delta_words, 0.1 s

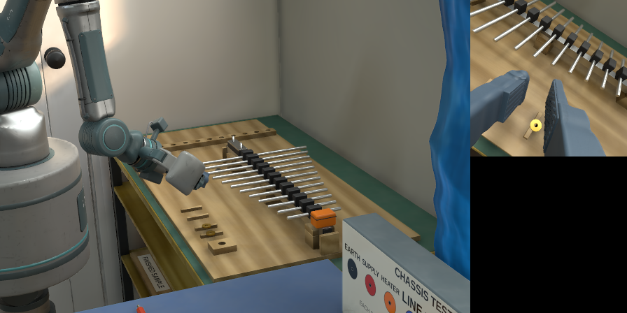R -99 583 1530, 69 55 47, 62 -10 -78, 23. Base. Camera 707, -2 33 94, 100 5 0

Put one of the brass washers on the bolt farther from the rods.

R left 3 down 21 near 21 tipaway 2 cw 14 tipright 2 B500500500
